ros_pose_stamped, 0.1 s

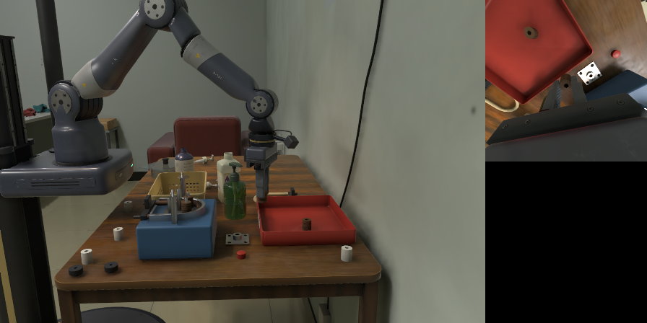R 572 -159 117, -1 0 -100, -38 -93 1, 22. Base. Camera 505 -1097 414, 2 97 -23, 100 -2 -2
pose: {position: {x: 0.5720, y: -0.1593, z: 0.1169}, orientation: {x: 0.981, y: -0.193, z: -0.003, w: 0.002}}
gripper: {position: 0.0219}
base: {forward: 0.0000, left: 0.0000, turn_left: 0.000}

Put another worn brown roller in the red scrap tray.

pose: {position: {x: 0.6188, y: -0.1542, z: 0.0760}, orientation: {x: 0.989, y: -0.149, z: 0.001, w: -0.001}}
gripper: {position: 0.0000}
base: {forward: 0.0001, left: 0.0000, turn_left: 0.000}
